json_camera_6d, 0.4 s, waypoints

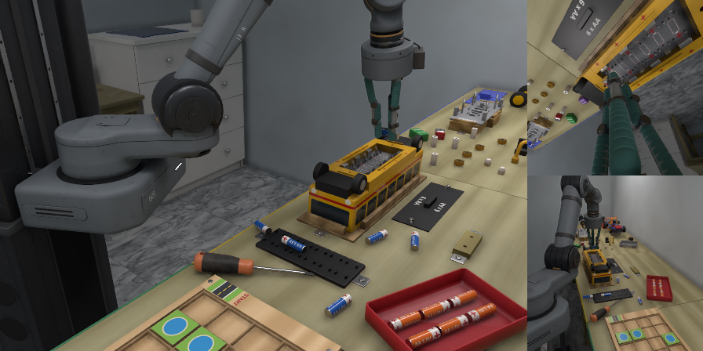R 274 -99 953, 16 82 55, -66 50 -56, 22. Base. Camera 461, 0 -91 -42
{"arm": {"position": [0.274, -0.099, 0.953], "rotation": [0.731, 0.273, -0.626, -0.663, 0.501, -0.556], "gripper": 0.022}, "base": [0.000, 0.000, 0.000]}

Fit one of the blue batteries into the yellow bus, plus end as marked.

{"arm": {"position": [0.276, -0.089, 0.964], "rotation": [0.765, 0.249, -0.593, -0.621, 0.530, -0.577], "gripper": 0.000}, "base": [0.000, 0.000, 0.000]}
